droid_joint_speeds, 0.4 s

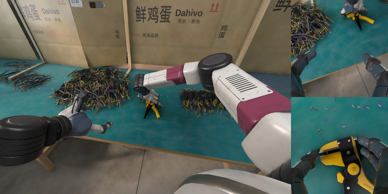R joints 106 43 64 77 62 69 8, 715 -434 19, 29 -45 -84, -80 -60 5, 82, tips 0 -50 145, 23 43 147, 0 49 147, -23 84 142. L joints 130 21 58 120 27 32 -17, 575 -91 193, 51 -66 -55, -86 -42 -30, 89, tips 0 54 145, 23 -103 129, 0 -52 146, -23 -103 129. Torso joints 136. Camera 206 -49 528, 66 -45 -60, -57 -82 0

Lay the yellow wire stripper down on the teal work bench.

[0.03, 0.01, 0.00, 0.04, 0.00, 0.03, 0.01, 0.25, 0.000, -0.006, 0.000, 0.000, 0.000, 0.000, 0.000, -0.008, 0.000, 0.000, 0.026, -0.019, 0.00, 0.00, 0.00, 0.00, 0.00, 0.00, 0.00, 0.30, 0.000, 0.000, 0.000, 0.000, 0.000, 0.000, 0.000, 0.000, 0.000, 0.000, 0.000, 0.000, 0.000]
